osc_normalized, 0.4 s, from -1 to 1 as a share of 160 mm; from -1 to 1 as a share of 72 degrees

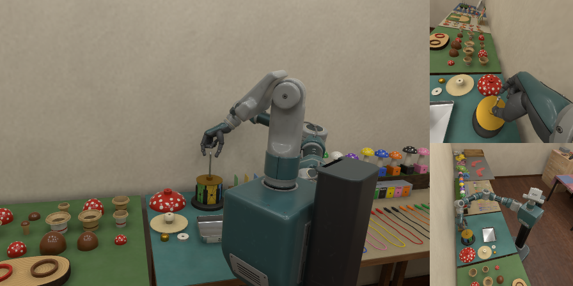R 593 -322 224, -18 33 -93, 87 50 0, 21, tips 15 22 124, 15 72 125, 6 43 74, -10 40 66, -21 39 60. Base. Camera -314 581 653, 67 -68 -29, -70 -71 5

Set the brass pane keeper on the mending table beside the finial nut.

[-0.006, -0.001, -0.325, 0.000, 0.000, 0.000, 0.57, 0.000, 0.000, 0.000, 0.000, 0.000, 0.000, 0.000, 0.000, 0.000, 0.000, 0.000, 0.000, 0.000, 0.000, 0.000, 0.000, 0.000, 0.000]
